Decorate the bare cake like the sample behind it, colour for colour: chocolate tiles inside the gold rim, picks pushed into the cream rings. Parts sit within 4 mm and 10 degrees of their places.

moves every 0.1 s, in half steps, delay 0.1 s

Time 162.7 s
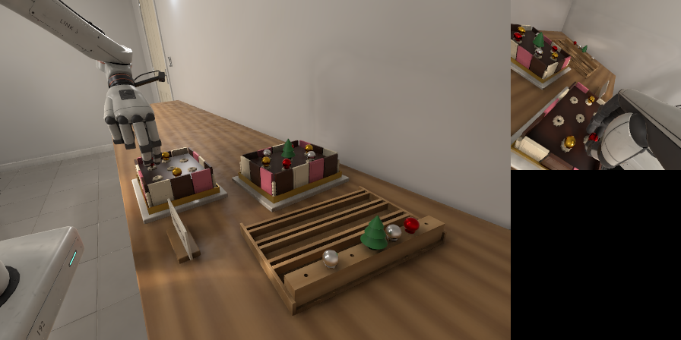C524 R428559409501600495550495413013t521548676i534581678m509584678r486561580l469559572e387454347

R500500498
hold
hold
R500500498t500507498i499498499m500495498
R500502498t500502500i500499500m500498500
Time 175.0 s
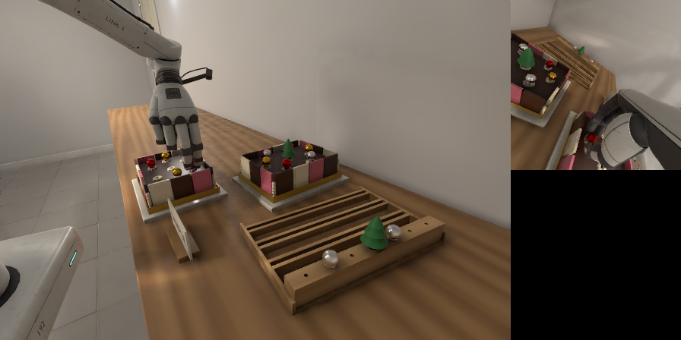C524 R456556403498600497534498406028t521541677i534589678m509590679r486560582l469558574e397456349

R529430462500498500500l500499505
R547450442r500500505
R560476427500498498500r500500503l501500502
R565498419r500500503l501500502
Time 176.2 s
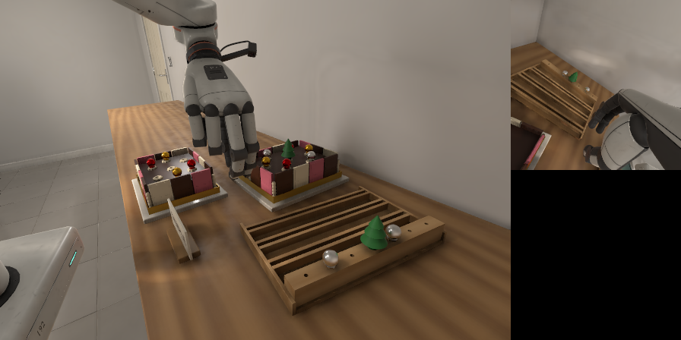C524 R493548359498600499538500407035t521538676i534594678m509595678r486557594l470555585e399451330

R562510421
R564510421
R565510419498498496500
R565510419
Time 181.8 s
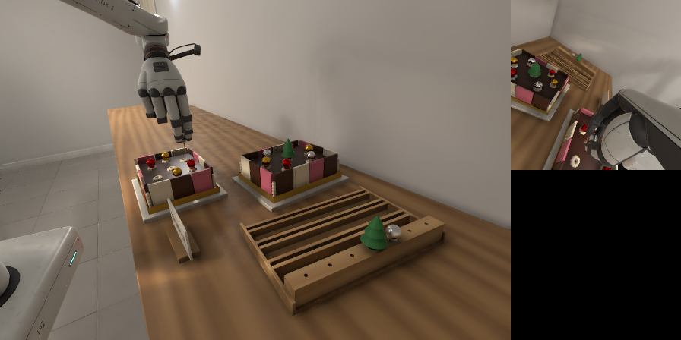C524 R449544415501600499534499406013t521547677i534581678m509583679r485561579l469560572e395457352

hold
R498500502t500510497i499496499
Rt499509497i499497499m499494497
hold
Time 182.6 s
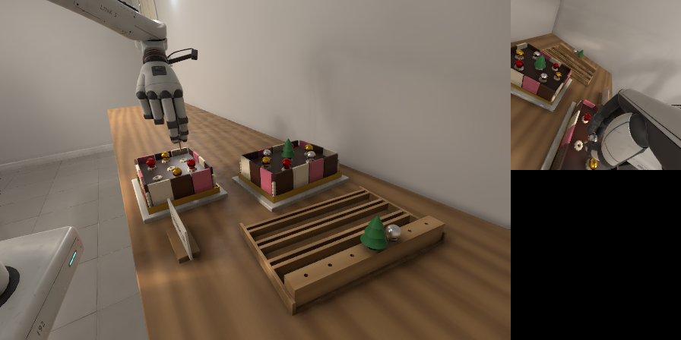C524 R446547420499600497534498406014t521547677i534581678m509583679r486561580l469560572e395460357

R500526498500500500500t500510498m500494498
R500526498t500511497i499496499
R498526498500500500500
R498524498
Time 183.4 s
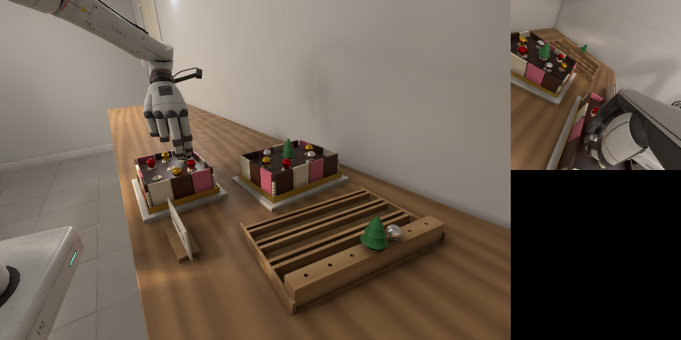C524 R446559420499600496534497406014t521547677i534581678m509583679r486561580l469560572e397462361

hold
R500502498t500504499i500498499m500497499
R500504498t500501500i500501500m500499500
Rt500499500m500501500
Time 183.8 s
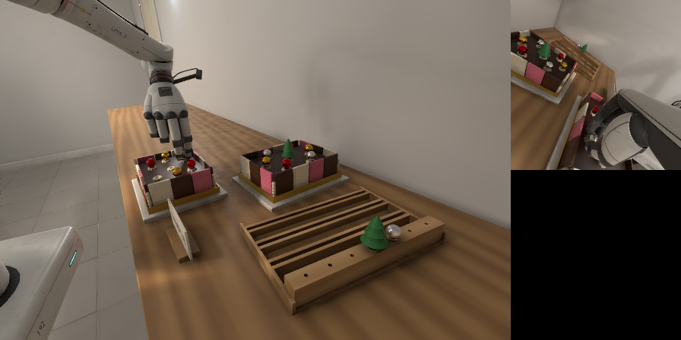C524 R446559420499600496534497406014t521547677i534581678m509583679r486561580l469560572e397462361

Rt500498500i500502500m500502500
Rt500498500i500502500m500502500
R500496498t500497500i500503500m500503500
R500474498t500493500i500510500m500509499r500497504l501497503
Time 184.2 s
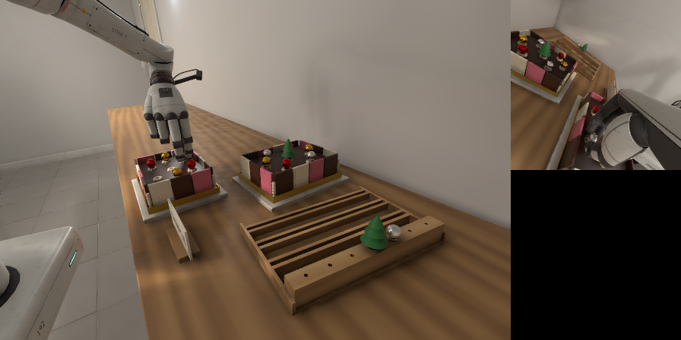C524 R446560421499600496534497406018t521545677i534583678m509585679r486561580l469560572e397463362

R506448494t500493500i500511500m500510499r500496505l500498504
R530436478t501496499m500507499r500497509l501497508
R559438463500498500500r500500506l500500505
R580458448r500500504l501499503
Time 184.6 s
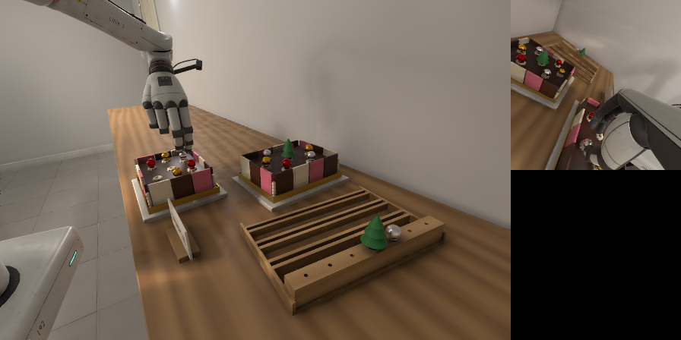C524 R449551419499600496535497406035t521538677i534594678m509595678r486557585l469557577e397461358

R591482445r500500503l501500502
R595494441500500498500r500499504l501500502
R593498441502498498500r500500503l500500502
R595500439r500500503l500500503
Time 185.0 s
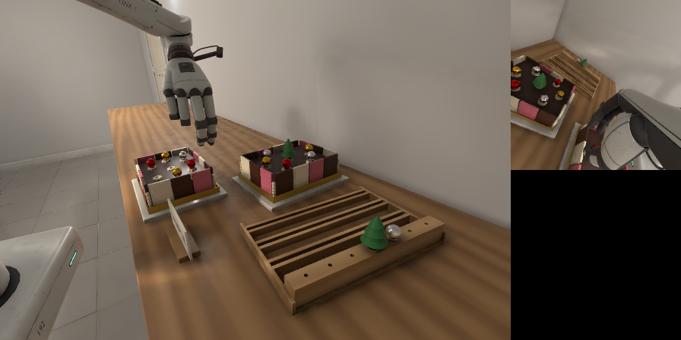C524 R468545408498600497535498407035t522538676i534595678m509595678r486557591l470556581e402459353

R593500439
R593500439
R593498437500498496500l501499501
R589498435
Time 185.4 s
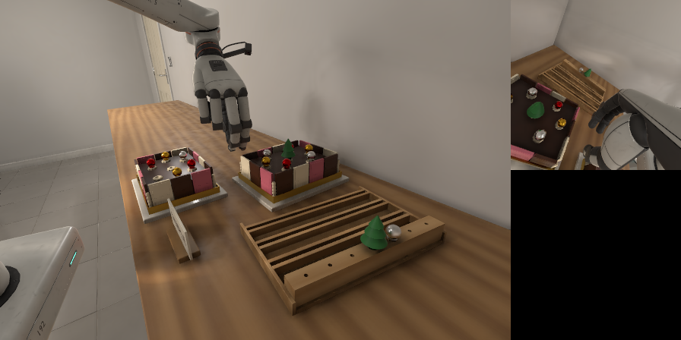C524 R491545393498600498536499407035t522538676i534595678m509595678r486557594l469556584e410460348

R588498431
R586500429500498498500
R584500426
R582500422500498496500
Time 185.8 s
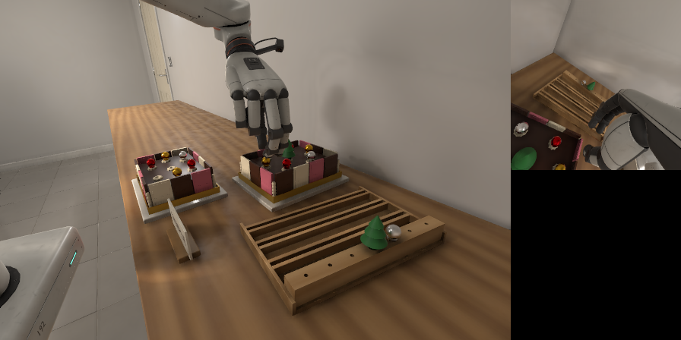C524 R508545380498600498537499407035t522538676i534595678m509595678r486557594l470555585e415461346

R580500422
R575500420
R575500420500498498500
R573498416
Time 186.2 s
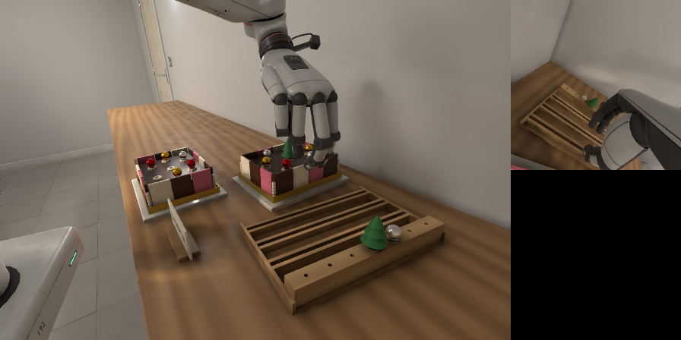C524 R528546361498600499538499408035t522538676i534595678m509595678r486557594l470555585e425464340

R571500413500500496500
R569504415
R567510419500498496500
R560528429
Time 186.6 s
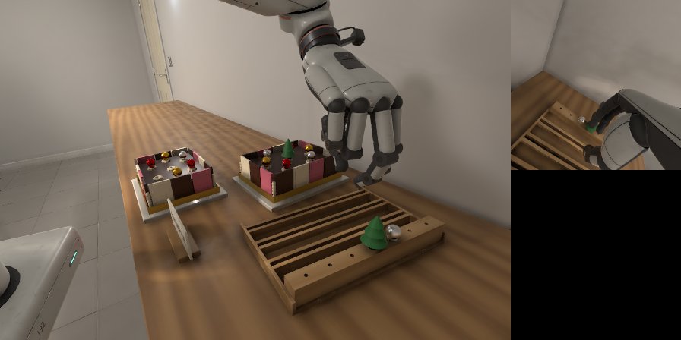C524 R542546345499600499539500408035t522538676i534595678m509595678r486557594l470555585e431467336

R549546442
R529554466500500498500
R509546489
R498526498
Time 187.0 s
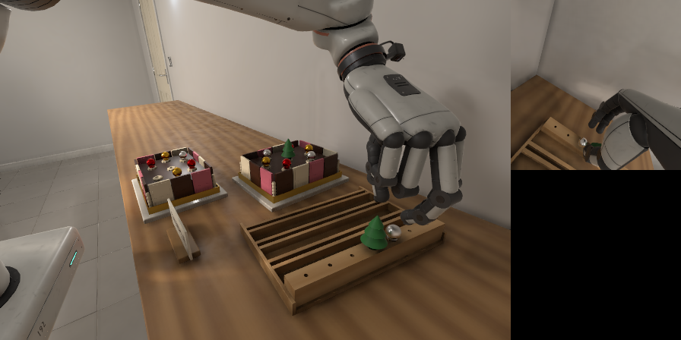C524 R553556332499600500540500408035t522538676i534595678m509595678r486557594l470555585e439472333

R498508502
R498500502
hold
R498502500t500501501i500496500m500497500
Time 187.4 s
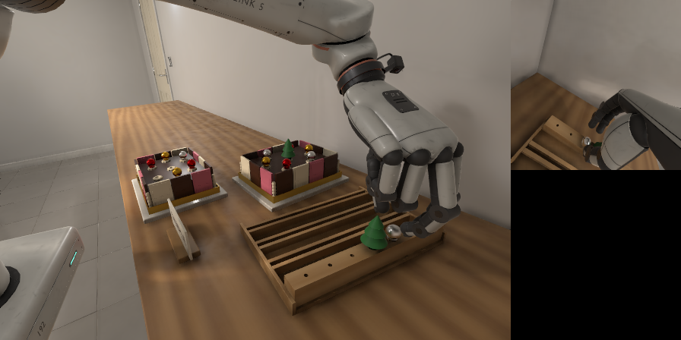C524 R553558332500600500540500408035t522538676i534595678m509595678r486557594l470555585e438472333

R500518500t500504501i500493500m500495500
R500534502t500504500m500495500
R500532500t500506500i500493500m500495500
R498518500t500505500i500493500m500495500
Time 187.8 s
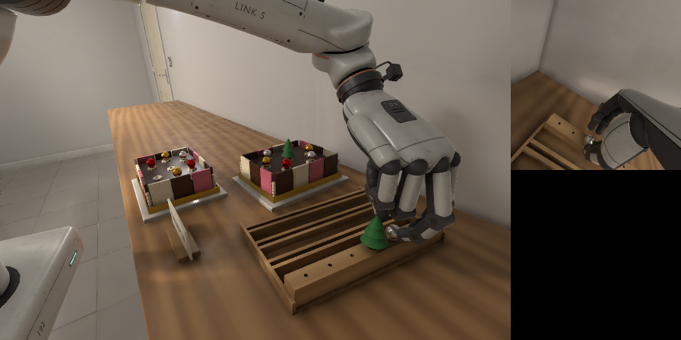C524 R553563332500600500540500408027t522541677i534589679m509591678r486557594l470555585e440473333

Rt500505500i500493500m500495500
R498502500t500505500i500493500m500495500
Rt500505500i500493500m500495500
Rt500502499i499497499m500499499
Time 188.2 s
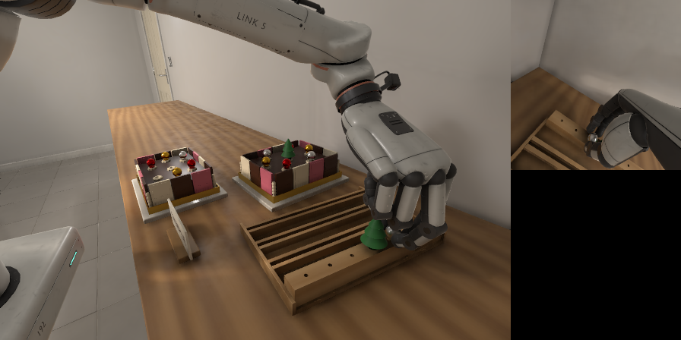C524 R553565333500600500540500408016t522546677i534582679m509585678r486557594l470555585e440474334

Rt500506498i499497498m500498499r500500499l500500499
Rt501510497i499496498m500497498r500500496l501500496
Rt501512497i499494498m500496498
Rr500500496l501501496
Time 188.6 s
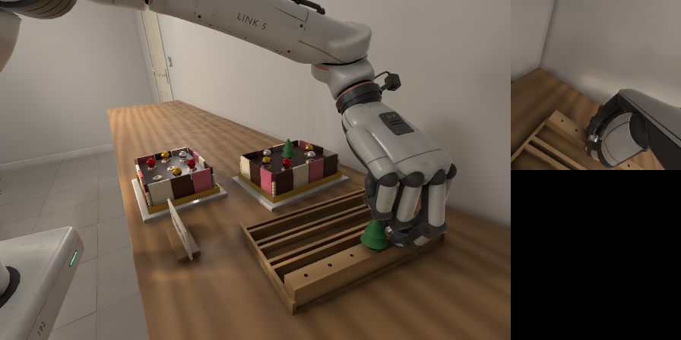C524 R553565333500600500540500408014t521547677i534580679m509584678r486557591l470555582e440474334

Rm500495498r500500496l501501496
R498494498r500500496
R498470498i498494498r500501496l500501497
R498440500r500501496l500501497
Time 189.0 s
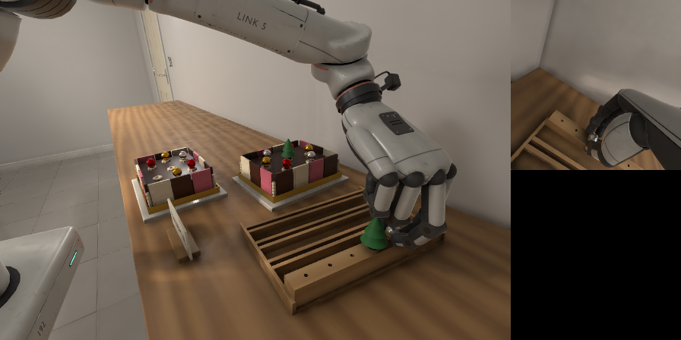C524 R553564332500600500540500408013t521547677i534580679m509584678r486557587l470556578e440473333

R494416502500498500500
R485406507r499501496l500501497
R458420521500498500500
R429444534
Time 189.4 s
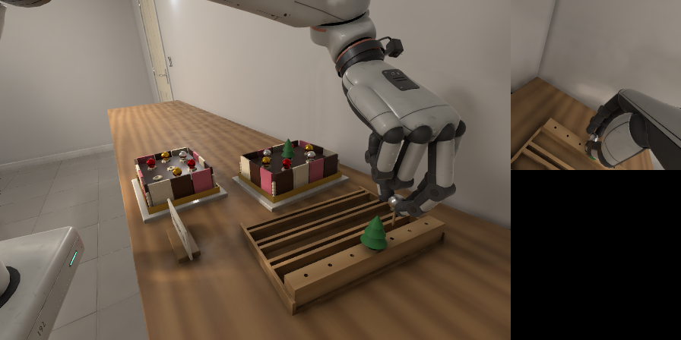C524 R551546334500600500541499409013t521547677i534580679m509584678r486558582l470558574e433468333

R412472543500498500500t502511497r500502498l500501498
R406488545500496502500
R406500547
R406502547500498502500r499502499
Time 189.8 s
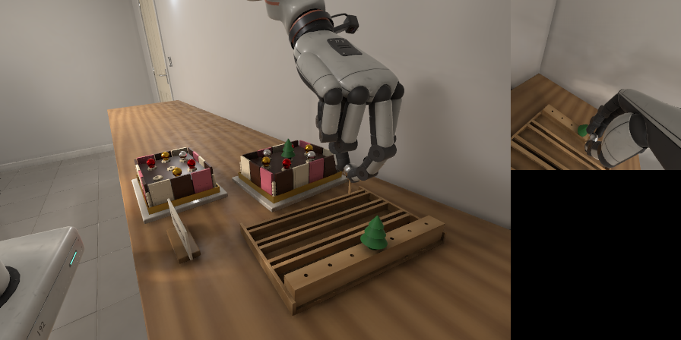C524 R535541342501600500543499410013t521548677i534580679m509584678r486559580l469559572e421460333

R402504546
R402502546502498502500
R406502547
R404502547500498504500
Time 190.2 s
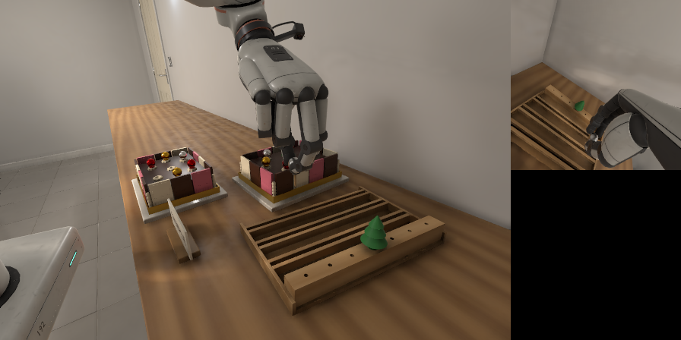C524 R512542354502600500544499410013t521548677i534580679m509584678r485561579l469559572e404453331

R404504545500496504500
R404504545
R404504545
R404504547502498502500
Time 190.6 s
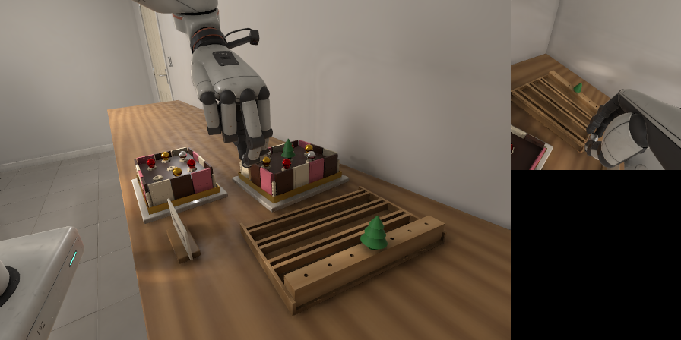C524 R491542364501600499546499411013t522548677i534580679m509584678r485561579l469559572e393450328

R404504547
R404504545500498504500
R404504545500496504500
R404504547
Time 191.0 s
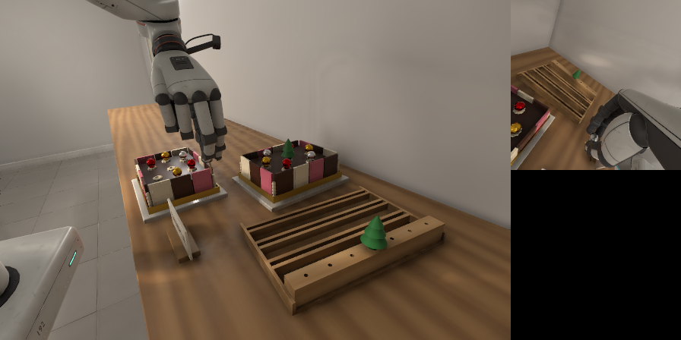C524 R473543373502600499547499412013t522548677i534580679m509584678r485561579l469559572e388449326

R404504545502498504500
R406504545502498504500
R410504543502498504500
R417504540
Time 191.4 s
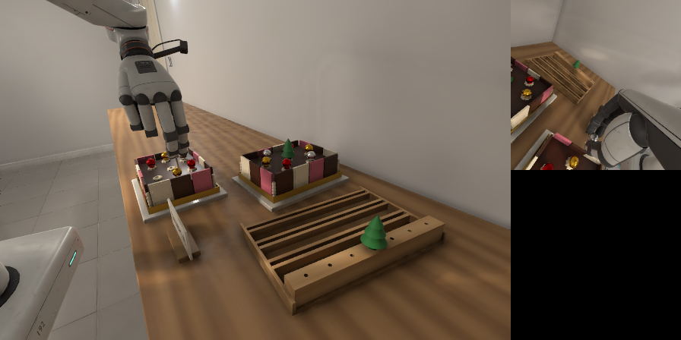C524 R453544383502600500549499413013t522548677i534580679m509584678r485561579l469559572e384449324

R435502531
R452502522500498502500
R475502510
hold
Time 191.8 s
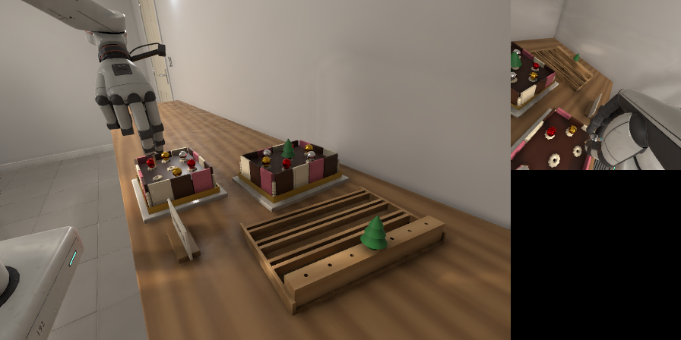C524 R438544390502600499550499413013t522548677i534580679m509584678r485561579l469559572e383449325

R500500498502500504500
hold
hold
R500520504
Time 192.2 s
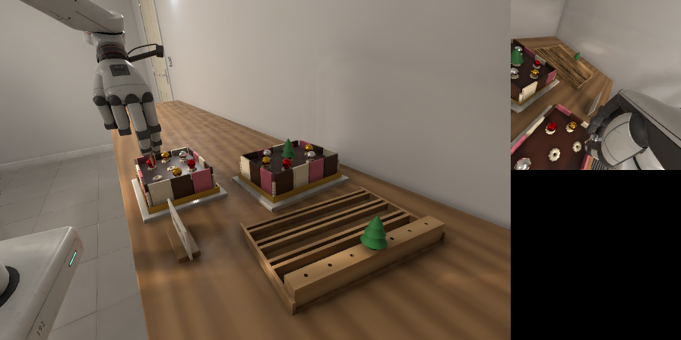C524 R437544391500600500550500414013t522548677i534580679m509584678r485561579l469559572e383449325

R501540508500500498500
R502540504
R500528500
R500526498
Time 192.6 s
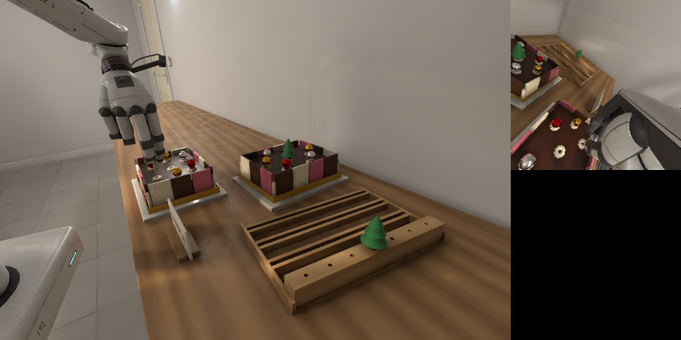C524 R437551392501600499550499414013t522548677i534580679m509584678r485561579l469559572e384449328

R500526498
R500526498
R500522498
R500516498
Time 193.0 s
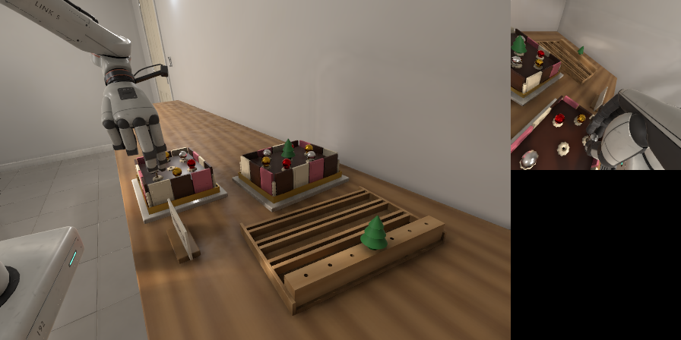C524 R437557392501600499550499414013t522548677i534580679m509584678r485561579l469559572e385450331

R500508498
R500504498
hold
hold
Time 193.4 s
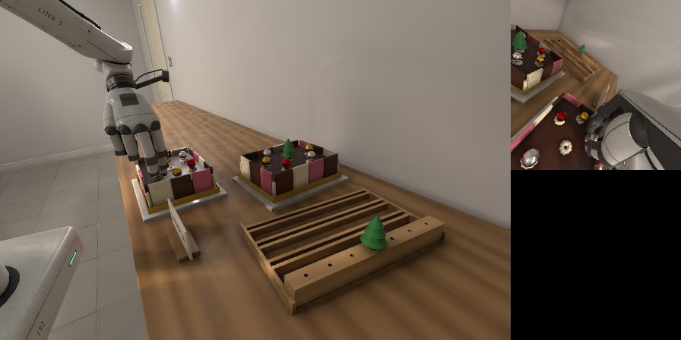C524 R437560392501600500550499414013t522548677i534580679m509584678r485561579l469559572e385450332

hold
R500500498t502510497i499494498
R500502498t501504499i500497499m500498499
Rt500499500i500501500m500501500
Rt500499500
